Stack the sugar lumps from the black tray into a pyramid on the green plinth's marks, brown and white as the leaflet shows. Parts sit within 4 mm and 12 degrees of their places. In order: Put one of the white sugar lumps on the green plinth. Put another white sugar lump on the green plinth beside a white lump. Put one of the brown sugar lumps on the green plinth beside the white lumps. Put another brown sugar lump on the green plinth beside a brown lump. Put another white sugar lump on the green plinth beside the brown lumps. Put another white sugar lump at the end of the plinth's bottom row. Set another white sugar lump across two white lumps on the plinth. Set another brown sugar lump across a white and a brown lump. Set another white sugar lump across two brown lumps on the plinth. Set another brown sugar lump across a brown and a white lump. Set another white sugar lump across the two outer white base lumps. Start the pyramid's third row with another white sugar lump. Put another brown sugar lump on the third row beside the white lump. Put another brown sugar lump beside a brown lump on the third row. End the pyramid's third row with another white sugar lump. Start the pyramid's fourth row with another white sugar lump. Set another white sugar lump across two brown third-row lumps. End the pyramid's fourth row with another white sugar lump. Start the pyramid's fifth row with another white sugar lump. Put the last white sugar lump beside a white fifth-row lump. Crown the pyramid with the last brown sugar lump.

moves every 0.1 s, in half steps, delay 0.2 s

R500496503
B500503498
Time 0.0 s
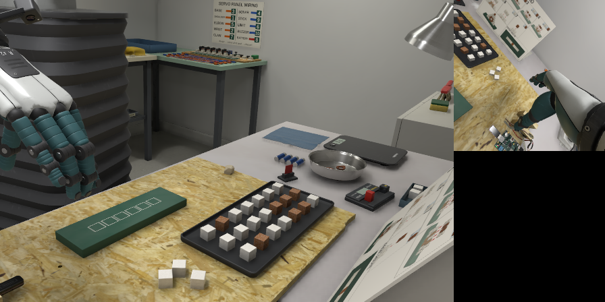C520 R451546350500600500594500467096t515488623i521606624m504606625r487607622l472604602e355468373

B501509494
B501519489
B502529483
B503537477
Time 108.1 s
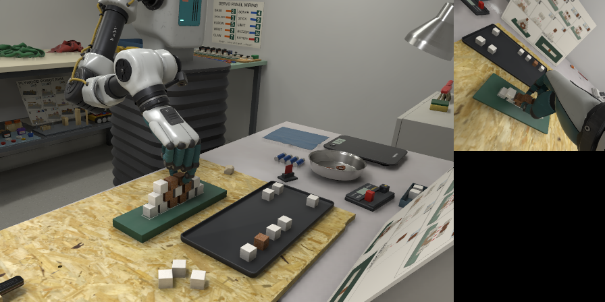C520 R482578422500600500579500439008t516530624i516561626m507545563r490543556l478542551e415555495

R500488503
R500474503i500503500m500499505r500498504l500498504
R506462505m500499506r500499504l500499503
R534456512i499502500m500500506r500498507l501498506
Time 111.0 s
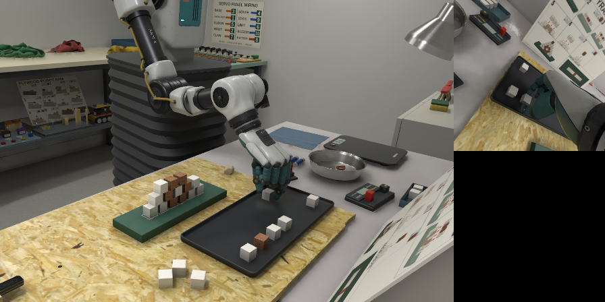C520 R529591436500600500579500438014t515526624i515567626m506544574r490540566l479539559e464559513

hold
Rt500504500i500494500
R502498504
Rt500504500i500494500
Rt500504500
Rt500501500i500497499
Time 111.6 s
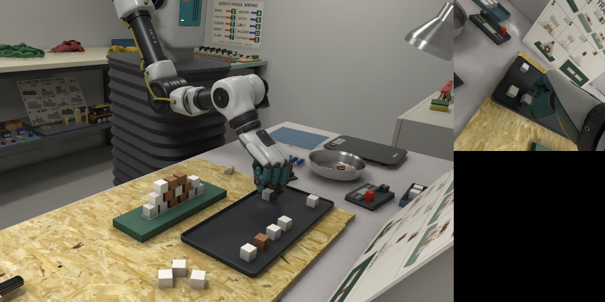C520 R529591436500600500579500438009t515529624i515563626m506544574r490540566l479539559e464559513

R502494501t501505499i501492498m500500499r500501498l500500499
R502482501t501509497i502488496m500500497r500500497l500500497
R497462500t501511497l501500497
R483436499t501512497i502489497m500500497r500500497
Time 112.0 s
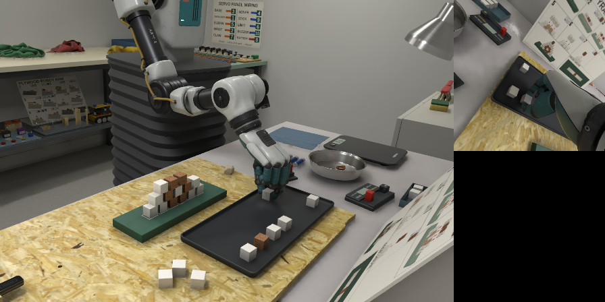C520 R529591436500600500579500438008t515530624i515561625m506544574r490540565l479539559e464559514

R464420494499500502500m500500497r500500497l501501497
R435422488m500500497
R413434483502500501500m500500497r500500497
R397452480t501510497m500500497r500500497l500500498
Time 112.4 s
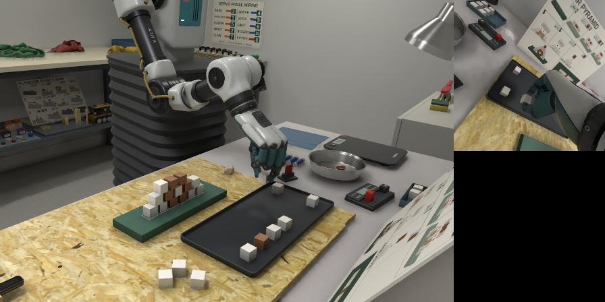C520 R524579435500600499579499438007t515531624i516560626m507544570r490540561l479540555e464558511

R391460478t501508498i501491497m500500497l500500498
R394470481t501507498i501492497m500500497r500501498
R399476482i501493498m500500497l500501499
R413488486502498501500
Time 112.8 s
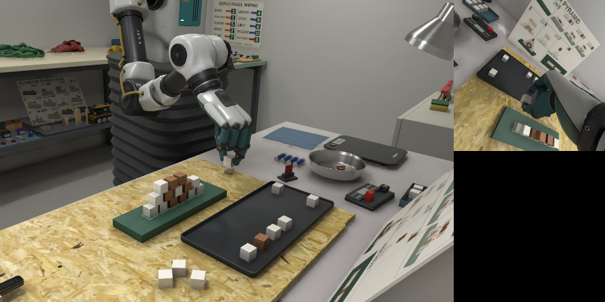C520 R504570431500600500578500438007t515530624i516560626m507544566r491540558l479540553e447559503

R429500489t501511497i501491497r499501499
R459510493t501512497i501489496m500501499l500501499
R481516498r499501499
R496510502i502489497r500501499
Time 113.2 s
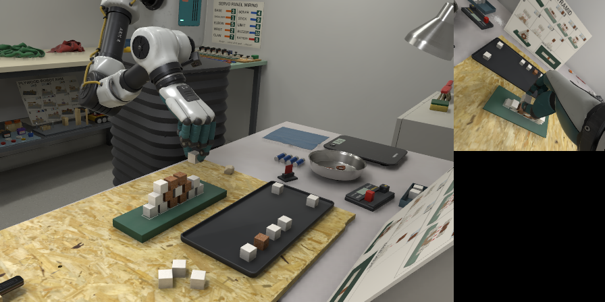C520 R487569428499600500579501439007t515531624i516560626m507544564r490541557l479541552e424556495

hold
hold
hold
R502508501t501509498i501490497r500501499
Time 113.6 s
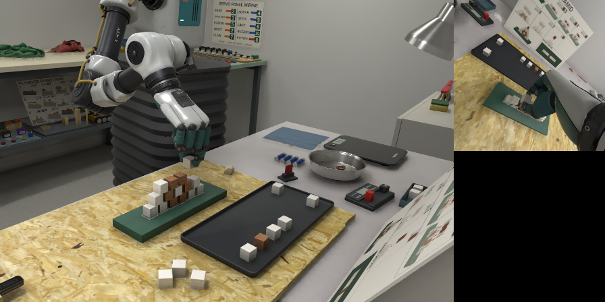C520 R486571427499600500579501439007t515531624i516561626m507545563r490542556l478542551e420556495

R502520501498500499500t501508498i501491497
R500528503t501507498i501492497r500501500
R499526502t501507498i501493498m500500501
R499520502r500500501l500500501
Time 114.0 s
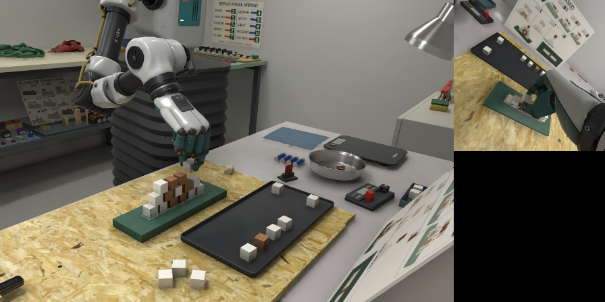C520 R486574427500600500579500439007t515531624i516560626m507545563r490543556l478542551e420557496

R502514501t501511497i501490497
R500506503t501512497i502488496
R500500503m500500499r500500499
Rl500500499
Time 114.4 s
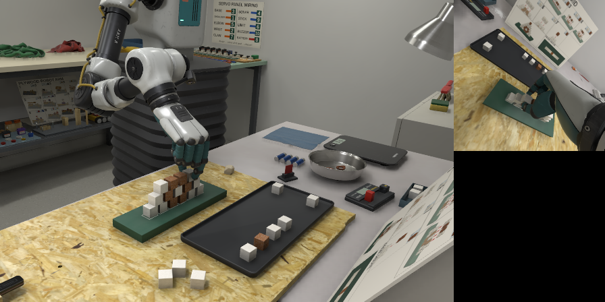C520 R486578427500600500579500439007t515531624i515561626m507545564r490543557l478542552e419558498

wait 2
Rt501506499i501494499
R500498503t500501500i500500501l500500501
Rt500498500i500502500
R500498503t500496500i500504500
R500496503t500495500i500504499
R500488503
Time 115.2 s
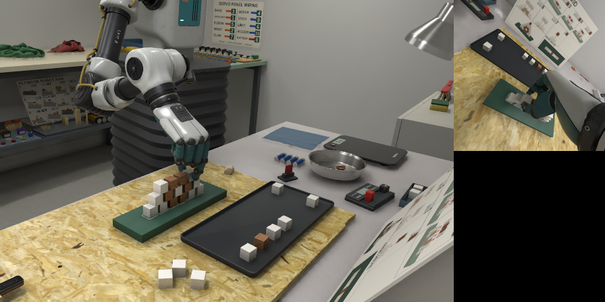C520 R486578427500600500579500439010t515529624i516562626m507545563r490543556l478542552e419558498

R500474503t500499500i499503500m500500502r500500503l500500501
R506460499m500498507r500499504l501498505
R531456481m500499508r500498507l501499503
R560464461500502500500r500499504l501497504
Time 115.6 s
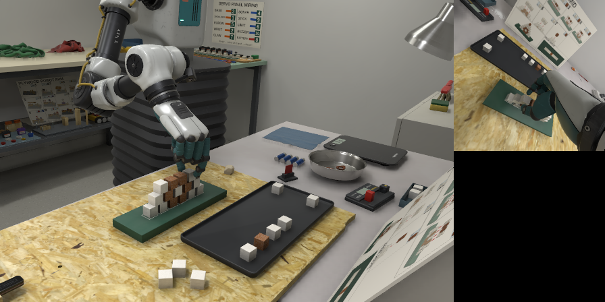C520 R486576427500600500579500439015t515525624i515566626m507545564r490543557l477542552e419557498

R584484445500504500500m499501504r499501503l501499504
R595504438r500500502l501499503
R596518436497504500500m499500502r500500502
R595524438497504500500m500500502l500500501
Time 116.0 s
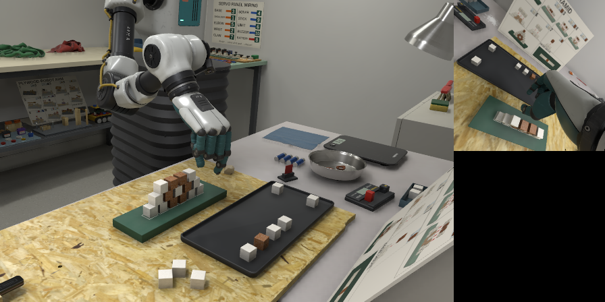C520 R499571418500600501578500437015t515526624i515567626m506544571r490542563l479539558e435555493

R588528443497504500500r500499501l500500501
R580530447497504500500r500499501
R568532455m500500501r500499501
R556534463
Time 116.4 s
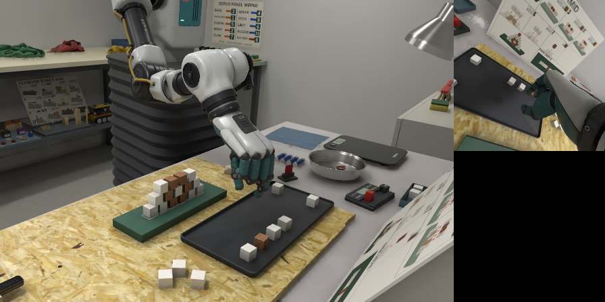C520 R517576406500600501577501436015t515526624i515567626m506544573r490541565l479539559e458545489

R533532478498502499500r500500501
R515526491
R503516500
hold
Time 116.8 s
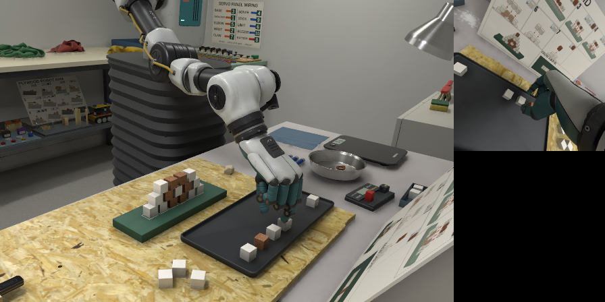C520 R527583399500600501576501435015t515526624i515567626m506544574r490540566l479539559e470532484

hold
hold
R499510502
R499522502497502500500
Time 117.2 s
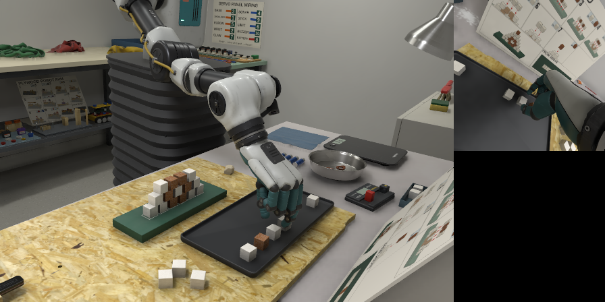C520 R528585399500600500576500435015t515526624i515567626m506544574r490540566l479539559e471531484

R499526502
R497522503
R497510503
hold
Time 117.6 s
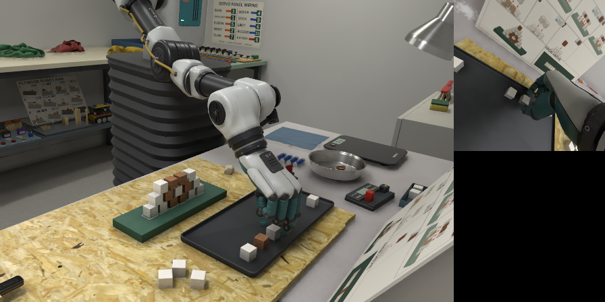C520 R527590398500600499575500434015t515526624i515567626m506544574r490540566l479539559e471531484

hold
R500496503t500505500i500493500
R500498503
Rt500505500
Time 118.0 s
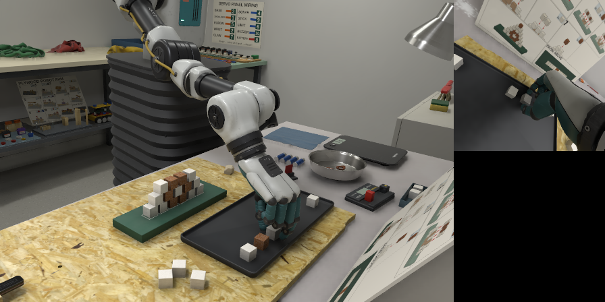C520 R527591398500600499575499434015t515526624i515567626m506544574r490540566l479539559e472530484

R501496506t500501500i501496499
Rt500505499i501493498m500500499r500500499l500500499
R499494504t501510497i502489496m500500497r500500497l500500497
R497480503t501511497l501500497
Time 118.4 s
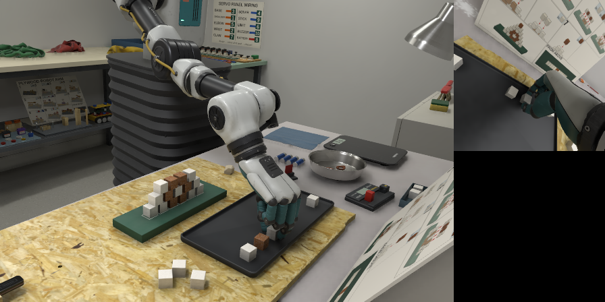C520 R528591398500600499575499434008t515529625i515561626m506544574r490540566l479539559e472530483

R496460505t501511497i501490497m500500497r500500497
R486432507t501512497i501489497m500500497r500500497l501501497
R471416513500498500500m500500497
R446414518m500500497r500500497
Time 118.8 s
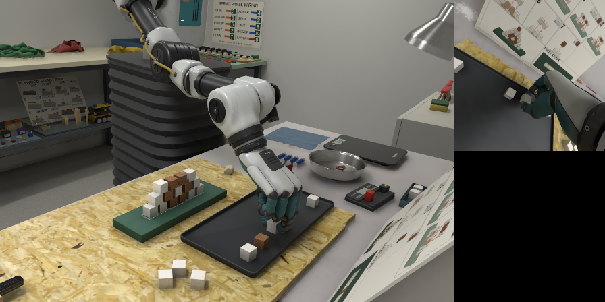C520 R527587399500600499575499434007t515530624i516560625m506544571r490540563l479539556e471531484

R424428526502496501500t501510497i502490497m500500497r500500497l500500498
R405444531t501508498i501492498m500500497l500500498
R398456533503496500500t501507498i501493498m500500497r500501498l500501498
R394464535503496500500t501506498i501494498
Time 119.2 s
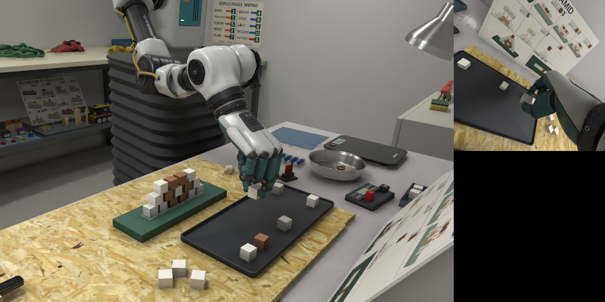C520 R515572402500600499576499435007t515530624i516560626m506544567r490540559l479540553e462540485

R391466535503496500500t501505499i501495499r499502500l500501500
R393472536502496501500t501505499m500500501r499501501l500500502
R397476534502496501500t501508498i501493498
R412486531i501492497l500500501
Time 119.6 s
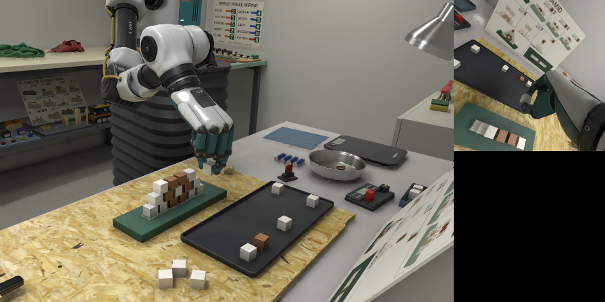C520 R494565409500600499578499437008t515530624i516561626m506544565r490542558l479541552e440548486

R428498524503498500500t500506499i500494498r500500499
R455510517
R480516509t500509498i501491498
R496512505m500500498r500501499l500500499
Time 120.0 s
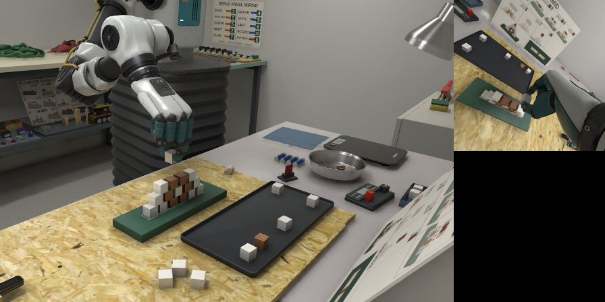C520 R478564414500600500579500438008t515530624i515560626m507544566r490542559l478541554e414547486

R500504503t501508498l500501498
Rt501506499i501493498l500500499
Rt501505499i501495498m500500501l501500500
Rt501504499i501496499m500500503r500499502l501499502
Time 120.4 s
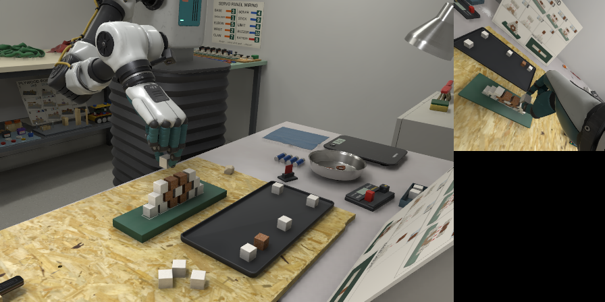C520 R477566414500600500579500438007t515530624i515560626m507544565r490543558l478541552e410546486

R499500502t500504499i500497499m500499504r500499503l501499503
R499512502t500503499i500497499m500499504r500498504
R500522500500498500500m500500503r500499503l500499503
R500526500m500500503r500499503
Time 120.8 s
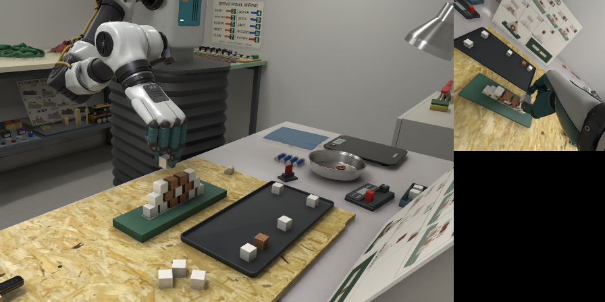C520 R476567414500600500579500438008t515530625i515561626m507544568r490542560l479540554e410546486

R498524499t501506499i501495499
R499518502497500500500t501510498i501491498m500500499r500500499l501500499
R499510502t501511497i502490497m500500497r500500497l501501498
R500502503t500509498
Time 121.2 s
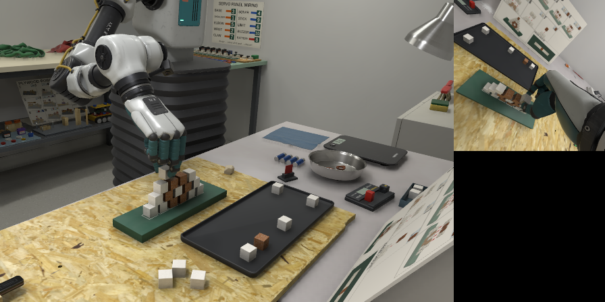C520 R476572414500600500579500439007t515530624i515561626m507543571r490541563l478539557e410547488

Rt500506499i501493498m500500497r500500497l500501498
Rt500505499i500495499r500501498
Rt500505499i500496499r500501499
Rt500504499i500497499m500500501
Rt500501500i500499500m500500501r500500501
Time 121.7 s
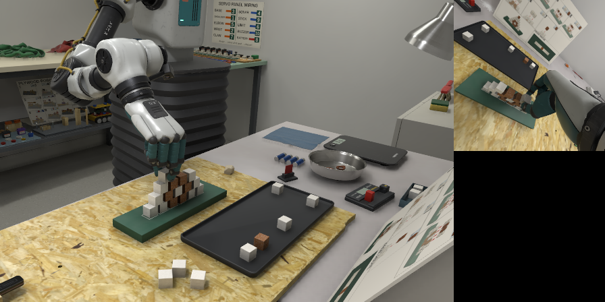C520 R476573414500600499579500439007t515530625i516560626m507544567r490541559l479541554e410548489

R500496503t500499500i500501500r500499500
Rt500497500i500503500
Rt500495500i500504500
R500494503t500494499i500507499m500500502r500500502l500499502
R500488503t500498500r500500504l500499504
R500476503t500501500i500503500m499501503
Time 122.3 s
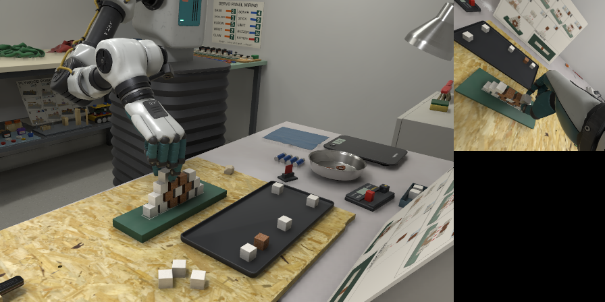C520 R476573414500600500579500439013t515526625i515564626m507544568r490540559l478541554e410548489

R504464501m499500502r500501503l501499504
R531460497500502500500m500500502r500500502l500500502
R562464494m500500502r500500502
R594484492501504498500m500500502l500500501
